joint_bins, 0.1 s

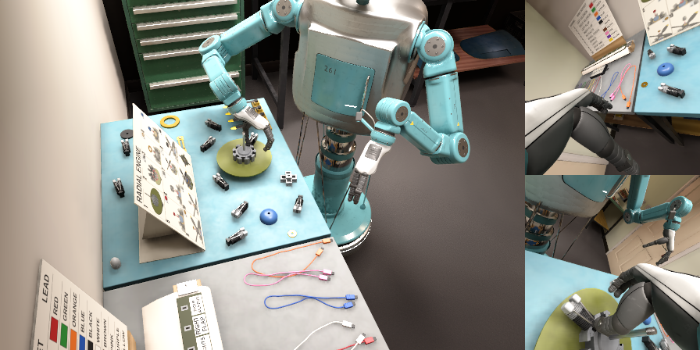R joints 38 52 -40 115 89 -71 -55, 389 -175 77, 8 7 -99, -9 99 6, 53, tips 16 13 124, 21 80 125, 4 81 125. L joints 34 31 -28 131 22 -105 41, 454 195 135, 0 0 -100, -100 0 0, 96, tips 15 12 123, 21 -106 124, 4 -106 125. Torso joints 311. Base. Camera 1258 310 962, -61 -33 -72, -49 87 2

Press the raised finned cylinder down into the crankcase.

127 128 128 127 127 129 127 133 128 128 128 128 128 128 128 128 128 128 128 128 128 128 128 128 255 128 128 128 128 128 128 128 128 128 128 128 128 128
